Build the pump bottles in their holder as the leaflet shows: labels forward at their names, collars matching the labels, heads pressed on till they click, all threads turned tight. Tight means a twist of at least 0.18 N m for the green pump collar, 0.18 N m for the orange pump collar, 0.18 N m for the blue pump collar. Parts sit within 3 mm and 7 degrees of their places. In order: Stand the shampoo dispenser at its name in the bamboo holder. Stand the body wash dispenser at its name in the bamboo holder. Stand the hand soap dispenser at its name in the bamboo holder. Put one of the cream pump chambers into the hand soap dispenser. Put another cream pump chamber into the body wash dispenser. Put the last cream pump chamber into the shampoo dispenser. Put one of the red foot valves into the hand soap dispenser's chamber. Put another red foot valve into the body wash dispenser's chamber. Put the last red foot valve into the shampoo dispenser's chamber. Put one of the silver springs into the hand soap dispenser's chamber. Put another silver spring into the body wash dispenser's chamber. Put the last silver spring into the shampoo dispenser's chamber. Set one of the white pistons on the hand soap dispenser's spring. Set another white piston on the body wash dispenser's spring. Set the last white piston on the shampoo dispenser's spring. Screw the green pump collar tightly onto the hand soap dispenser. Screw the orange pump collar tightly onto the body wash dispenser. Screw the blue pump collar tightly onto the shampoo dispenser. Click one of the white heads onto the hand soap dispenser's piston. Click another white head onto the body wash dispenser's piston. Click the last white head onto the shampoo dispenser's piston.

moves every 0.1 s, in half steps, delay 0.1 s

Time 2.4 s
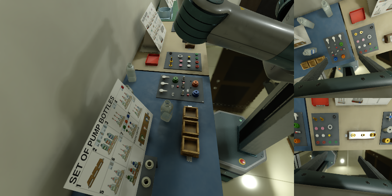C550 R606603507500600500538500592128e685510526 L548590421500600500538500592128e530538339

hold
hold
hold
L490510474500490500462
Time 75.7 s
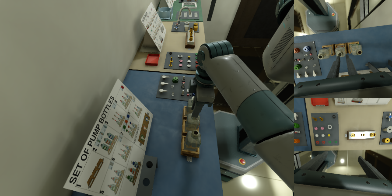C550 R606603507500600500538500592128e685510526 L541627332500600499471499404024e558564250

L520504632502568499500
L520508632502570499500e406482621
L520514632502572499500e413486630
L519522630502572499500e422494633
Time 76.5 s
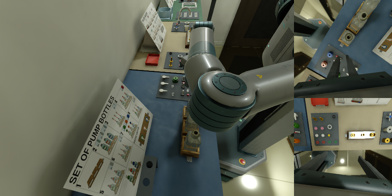C550 R606603507500600500538500592128e685510526 L547634379500600499408500460024e529562296

L516552620502566501500
L518554618502564501500
L515554616502560501500
L515554610502554499500e491536619
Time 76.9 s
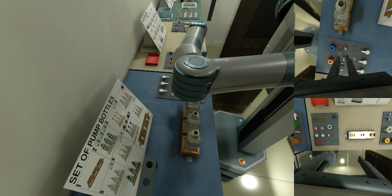C550 R606603507500600500538500592128e685510526 L550644400500600499400500499024e524568320

Re494500502 L511554588502542499500e496532595
L508552562502528501500
L503538532502514501500
L501518512502506501500
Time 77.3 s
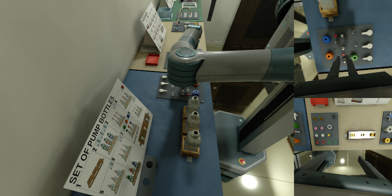C550 R606604507500600500538500592128e685510526 L552653414500600499402500520024e524574334

hold
hold
hold
hold
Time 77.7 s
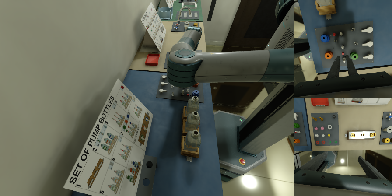C550 R606603507500600500538500592128e685510526 L552654414500600500402500521024e524574335

hold
hold
L499498496
hold
hold
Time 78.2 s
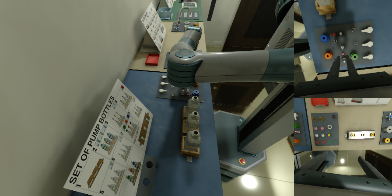C550 R606603507500600500538500592128e685510526 L551654414500600500402500521024e524574334

L501498496
hold
hold
L500528494
L500556492
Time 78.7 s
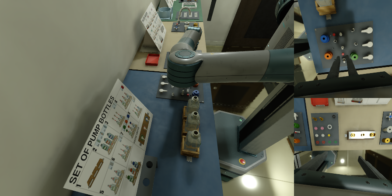C550 R606603507500600500538500592128e685510526 L551654414500600500402500521024e524574334

L500574492
L500568494
L501544496
L501522498
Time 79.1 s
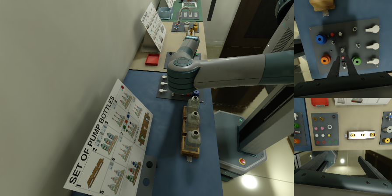C550 R606603507500600500538500592128e685510526 L551667412500600500402500521024e525583334

hold
hold
hold
L501498498500500500476
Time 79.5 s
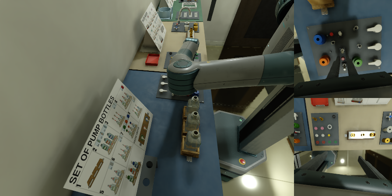C550 R606603507500600500538500592128e685510526 L551668413500600500402500521024e525583334

hold
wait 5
L501496498
L501490498
L501468498
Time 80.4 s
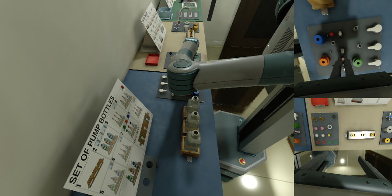C550 R606603507500600500538500592128e685510526 L551667413500600500402500521012e525583334

L502442491
L498414473
L498400449e495434447
Re494498500 L494404421e501434416
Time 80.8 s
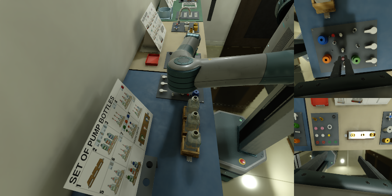C550 R606604507500600500538500592128e685510526 L551657410499600500402499521012e524575329

L493416398e506444398
L491426384e513454380
L490432380e521460377
L489434378e529464371
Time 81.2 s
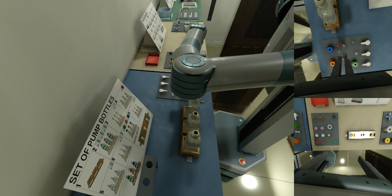C550 R606603507500600500538500592128e685510526 L550643396499600501402499521012e525567315

L492434379e537466368
L491438378e545472370
L491440376e554480370
L490444374e563486371
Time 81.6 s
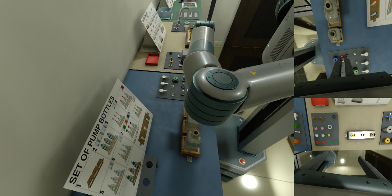C550 R606603507500600500538500592128e685510526 L548632375499600501402499521012e531561291

L490448372e572490369
L489454370
L489458370
L491464376
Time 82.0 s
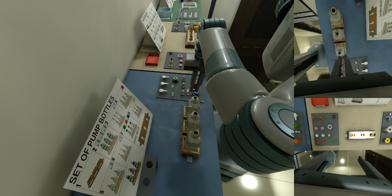C550 R606603507500600500538500592128e685510526 L545622350499600501402499521012e548560262

L492470386
L493492410
L496512437
L498518465
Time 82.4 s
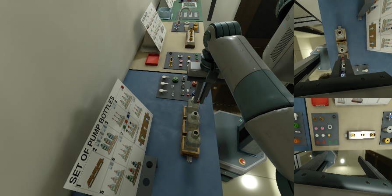C550 R606603507500600500538500592128e685510526 L544618333500600501402499521012e559562250

L500512485
L501504496500500500500
L502500499
hold
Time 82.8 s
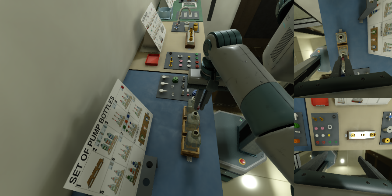C550 R606603507500600500538500592128e685510526 L543620328500600500402500521012e562564246

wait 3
L502498501
hold
L502498501
hold
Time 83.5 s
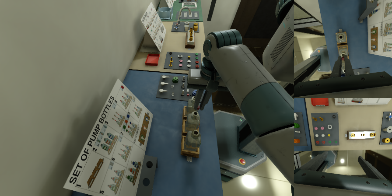C550 R606603507500600500538500592128e685510526 L543620328500600500402500521012e562564246

hold
L500520500
L500540500
L500550500
L500542500
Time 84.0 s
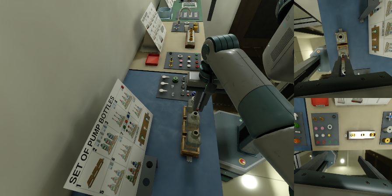C550 R606603507500600500538500592128e685510526 L543626329500600500402500521012e562566246

L502532499
L504526499
L504516499
hold
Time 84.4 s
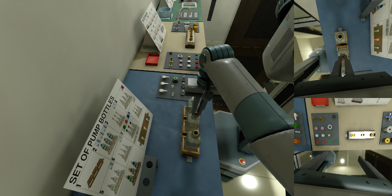C550 R606603507500600500538500592128e685510526 L543631328500600500402500521012e562568246

hold
hold
L502498499500500500512
hold
hold
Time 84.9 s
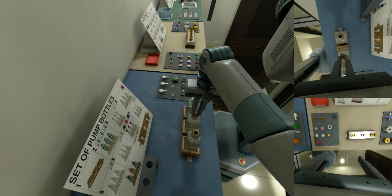C550 R606603507500600500538500592128e685510526 L543631328500600500402500521024e562568246

hold
L502496499
L502494499
L502484506500502500500
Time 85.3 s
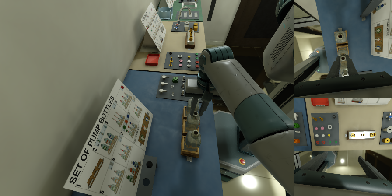C550 R606603507500600500538500592128e685510526 L543631328500600500402500521024e562568246

L504472513500504500500e486482515
L508468533500514500500
L513476559500530500500
L517488587500548500500
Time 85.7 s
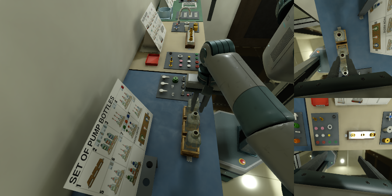C550 R606603507500600500538500592128e685510526 L544627334500600500404500528024e558565250

L519498607500564500500
L522504617500576500500e410484612
L524510618500584500500e414486621
L523520616500588500500e422494625
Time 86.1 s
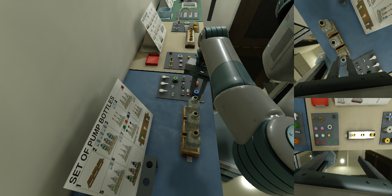C550 R606603507500600500538500592128e685510526 L546627351500600500421500561024e546563263

L522536610502590499500e433510620
L520554605502588499500e441528613
L519570594502586499500e452538606
L519578586502582499500
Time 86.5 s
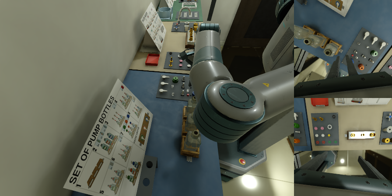C550 R606603507500600500538500592128e685510526 L550634370500600499464501593024e533563285

L517582578502574499500
L513578565502562499500
L510570547502544501500
L506552529502528501500
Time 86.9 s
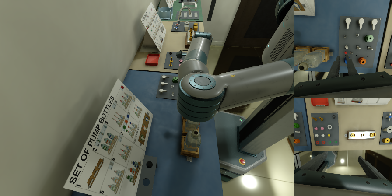C550 R606603507500600500538500592128e685510526 L553650385500600499510501599024e527574305

L504530513
hold
hold
hold
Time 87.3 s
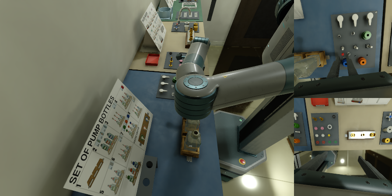C550 R606603507500600500538500592128e685510526 L553654387500600500516500599024e526576307

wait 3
L501500496
hold
hold
L501498498
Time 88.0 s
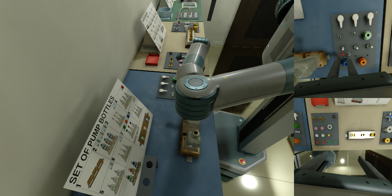C550 R606603507500600500538500592128e685510526 L553654386500600500516500599024e526577306

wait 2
L499528498
L499556498
L499572498e502540508
L499566498e504538505
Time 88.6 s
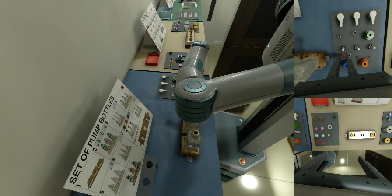C550 R606603507500600500538500592128e685510526 L553662386500600500516500599024e527581307

L501544498
L503524497
hold
hold
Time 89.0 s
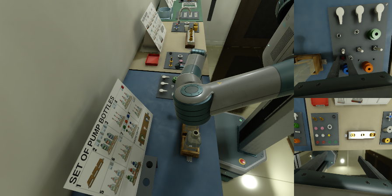C550 R606603507500600500538500592128e685510526 L553668386500600500516500599024e527585307

hold
L500498500500500500476
hold
hold
hold
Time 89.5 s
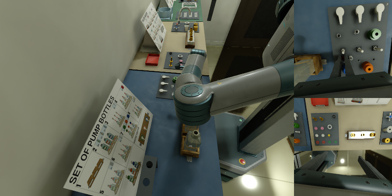C550 R606603507500600500538500592128e685510526 L552668386500600500516500599012e527585307

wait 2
L501498498
L501496498
L501490498
L501470498
L503446495
L499418484
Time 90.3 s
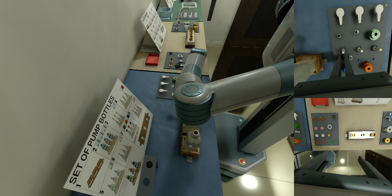C550 R606603507500600500538500592128e685510526 L552665386500600500516500599012e527582306

L497398470
L496388451
L497390438e519426430
L493394427
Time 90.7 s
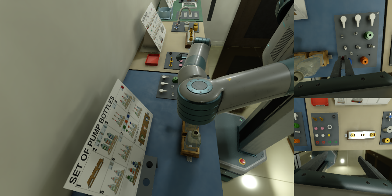C550 R606603507500600500538500592128e685510526 L552650382500600501516499599012e528574301

L491398419
L492402415
L491406413
L493418412e549464411
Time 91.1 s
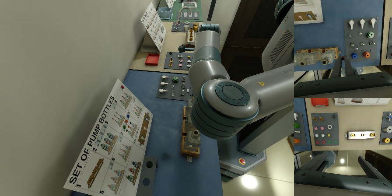C550 R606603507500600500538500592128e685511526 L550631369500600501516499599012e534563285

L493432419
L493462433
L494492452
L498506471
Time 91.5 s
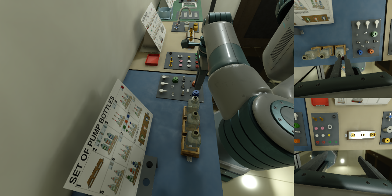C550 R606603507500600500538500592128e685510526 L549619354500600501516499599012e544559268

L500508487
hold
hold
hold
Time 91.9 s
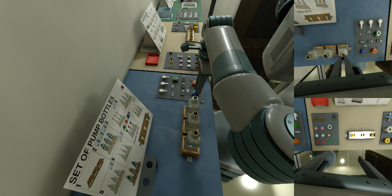C550 R606603507500600500538500592128e685510526 L548620351500600500516500599012e544559267

hold
hold
L500520500
L500540500
L499548498
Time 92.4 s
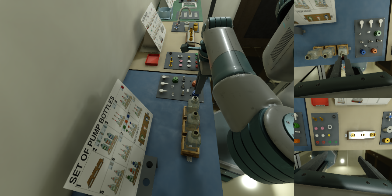C550 R606603507500600500538500592128e685510526 L548624351500600500516500599012e544561267

L501542498
L502532499
L502526499
L502516499
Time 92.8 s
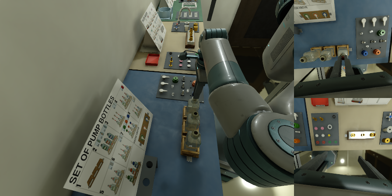C550 R606603507500600500538500592128e685510526 L548630351500600500516500599012e544564267

hold
hold
hold
L502498499500500500512
hold
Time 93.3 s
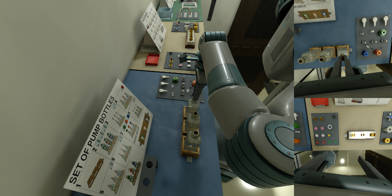C550 R606603507500600500538500592128e685510526 L548631351500600500516500599012e544565266

hold
hold
hold
L502496499
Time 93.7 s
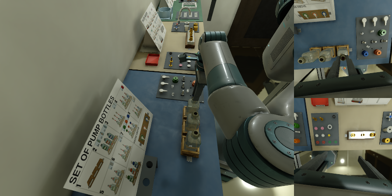C550 R606603507500600500538500592128e685510526 L548631351500600500516500599024e544565267

L502490499
L498478509e494480514
L492468521e486474525
L480478545500502500500
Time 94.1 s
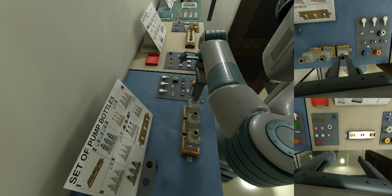C550 R606603507500600500538500592128e685510526 L548629352500600500516500599024e543563268

L470496567500504500500
L461526586500506500500
L457548596500506500500
L457566596501506502500
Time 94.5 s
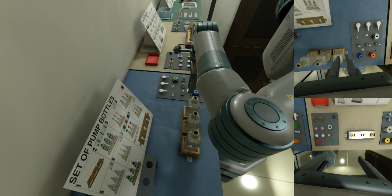C550 R606603507500600500538500592128e685510526 L543629362500600500518500598024e537562278

L458574593501506502500
L461578588501506502500
L463580582501506502500e471540588
L469574565
